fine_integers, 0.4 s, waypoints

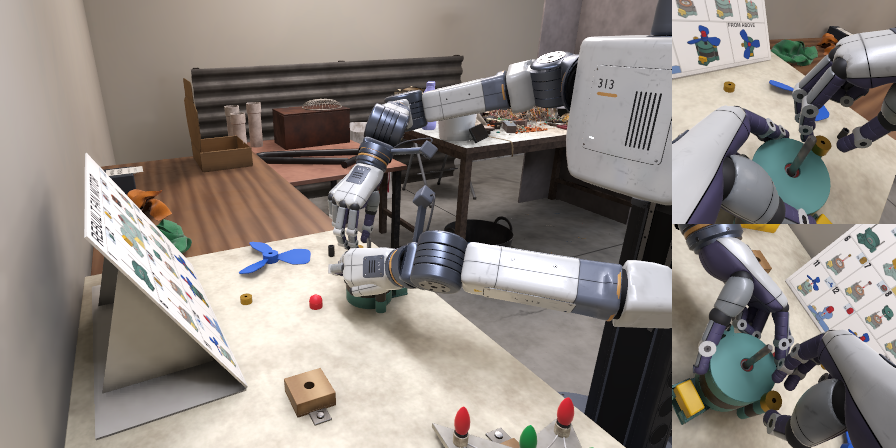R 584 -152 95, 3 -1 -100, 88 48 3, 28, tips 15 26 124, 24 68 126, 6 69 125, -10 40 66, -22 39 59. L 590 -101 61, -41 -71 -58, -87 50 0, 80, tips 15 1 126, 24 -95 127, 7 -92 125, -10 -41 57, -22 -42 52. Base. Camera 942 578 462, -36 -85 -38, -92 40 -2
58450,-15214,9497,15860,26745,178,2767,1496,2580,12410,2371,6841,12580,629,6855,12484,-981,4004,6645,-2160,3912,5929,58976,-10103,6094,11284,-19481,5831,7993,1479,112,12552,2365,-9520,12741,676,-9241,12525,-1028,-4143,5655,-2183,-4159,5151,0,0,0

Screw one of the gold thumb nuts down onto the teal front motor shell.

58267,-15133,8297,15866,26750,167,1613,1504,3153,12412,2374,6028,12496,628,6268,12490,-991,3988,6593,-2164,3944,5936,59014,-10182,6161,11276,-19494,5815,6530,1661,-1504,12720,2348,-9183,12826,650,-8031,12431,-1032,-4239,5610,-2120,-4066,5193,-72,8,0
